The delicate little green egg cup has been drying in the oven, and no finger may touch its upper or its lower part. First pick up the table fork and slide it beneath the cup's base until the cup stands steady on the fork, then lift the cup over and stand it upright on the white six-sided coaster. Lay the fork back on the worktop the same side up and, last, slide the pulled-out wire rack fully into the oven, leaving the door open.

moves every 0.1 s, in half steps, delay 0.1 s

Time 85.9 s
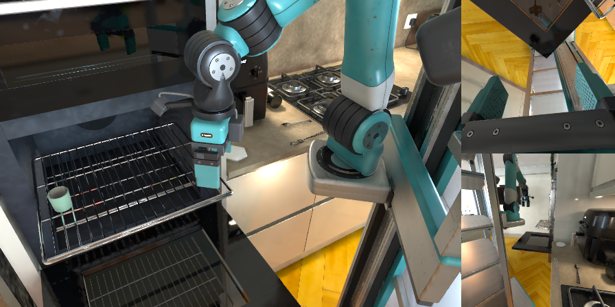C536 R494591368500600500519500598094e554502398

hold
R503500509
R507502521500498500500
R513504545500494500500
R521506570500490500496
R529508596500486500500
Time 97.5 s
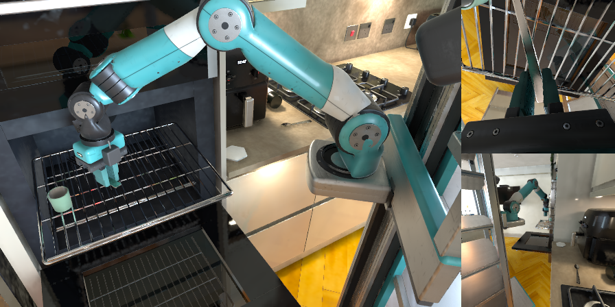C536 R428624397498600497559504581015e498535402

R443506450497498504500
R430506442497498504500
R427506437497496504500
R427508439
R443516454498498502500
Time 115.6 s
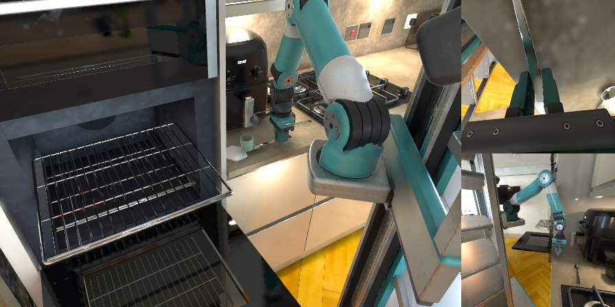C536 R548668508510599504467500594015e548545478

R498488498504500490500
R496488497501500492500
R496488499501500492500
R496486499503500492500
R498488500503500492500
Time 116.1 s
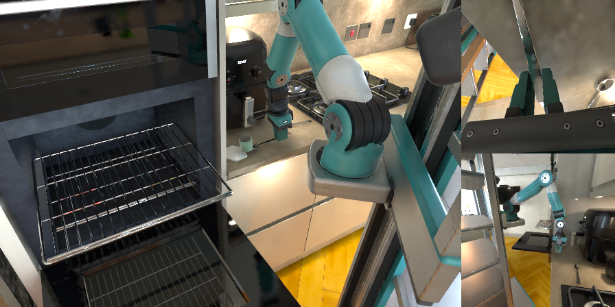C536 R547665507519598506467500594015e543543476

R498488498503500492500
R496488499503500492500
R498486500504500490500
R496488499502500490500
R496490497501500494500
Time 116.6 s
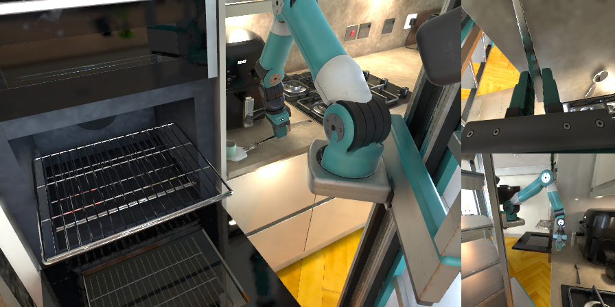C536 R546661507528596510467500594015e538542473

R498492500503500496500
hold
hold
hold
R505498495498504500500
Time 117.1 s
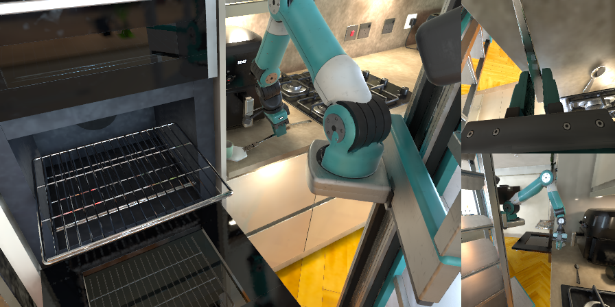C536 R546660507530595511467500594015e537541472

R510494487496508501500
R520490477493516503500
R524488467491522503500
R519488457485528504500
R510490449477534504500
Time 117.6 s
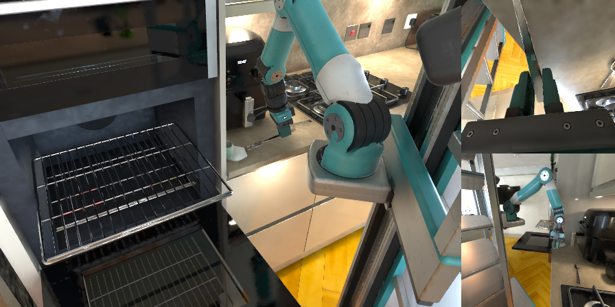C536 R550658501530596501480505598015e540539472

R501494443471538503500
R495496442469540503500
R494496440469542505500
R492496440466544507500
R488496439466542509500
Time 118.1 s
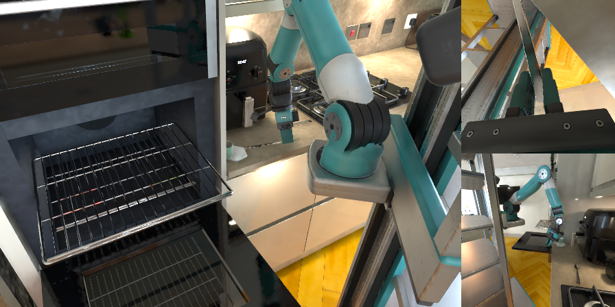C536 R549656484518591462520534592015e547538474

R481498442468540511500
R475500443467540513500
R468502446467540517500
R466502446469540519500
R466502448469540519500
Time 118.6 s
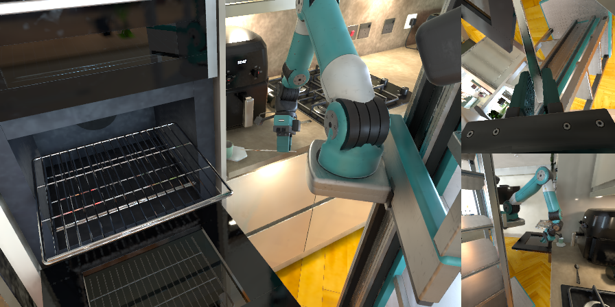C536 R543656470492578437542560568015e555543478

R464502448469540519500
R462502449468540521500
R455504452472540524500
R449508455473538526500
R443508454475540528500
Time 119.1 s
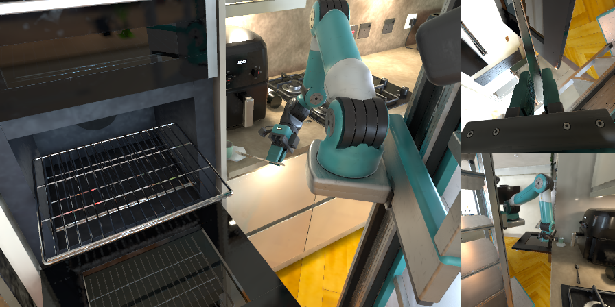C536 R531657455450550429546585527015e568559487

R442508458477540529500
R449508463481536527500
R456508471484530524500
R460508483487524520500
R464508500490518515500
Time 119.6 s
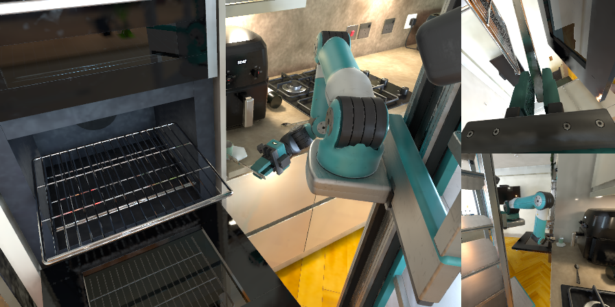C536 R518659446423525441530595501015e574577491

R472508512494512509500
R477506515497508508500
R489502508
R498500502500502502500
hold
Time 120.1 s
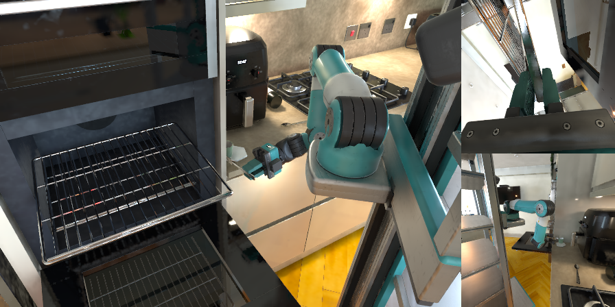C536 R512660449417517446523597494015e572587492

R500500500
hold
R497500504
R494500509
R492500515
R489500516500502500500
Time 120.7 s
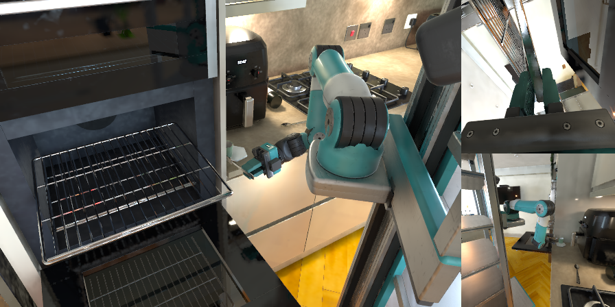C536 R512661450417517447523597494015e571587492

R489500518
R489500518
R487500518
R487500516502502500500
R491500519
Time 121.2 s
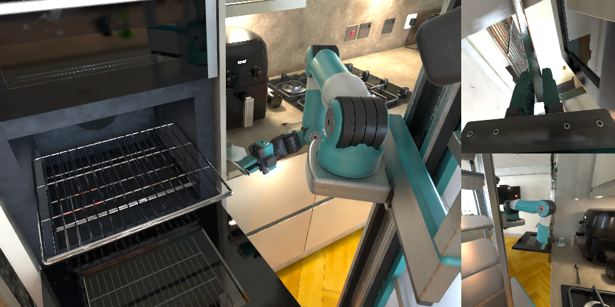C536 R508661455417517447523597494015e568587492

R493498519500504500500
R502500514500504500500
R511500510500506500500
R517500507500508500500
R517500507500506500500
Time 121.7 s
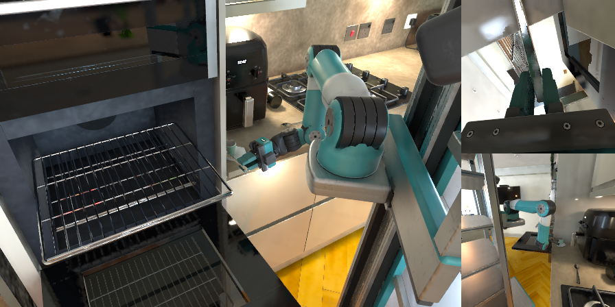C536 R509661459414517452523597493015e571587492

R511500506500504500500
R508500503500504500500
R506498501
hold
R500500500
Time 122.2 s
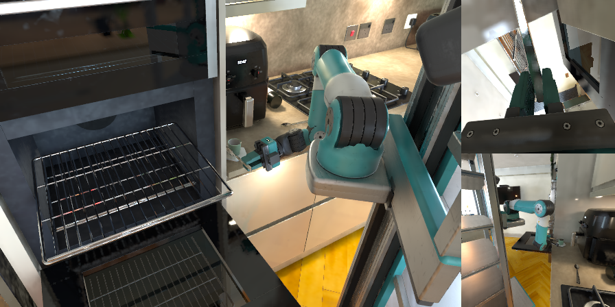C536 R512661460413517454523597492015e574587492

hold
R500498498
R499494492502496500500
R501490484502492500500
R514486474503488494500
R530484464506484489500
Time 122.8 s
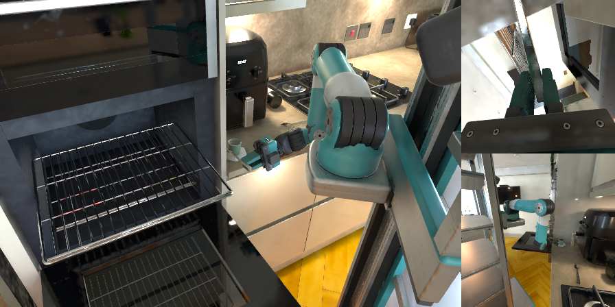C536 R513659457416519450525597495015e573584492

R546482455511478484500
R556482454515472480500
R565486476520468479500
R568492503524464478500
R567496523528462476500
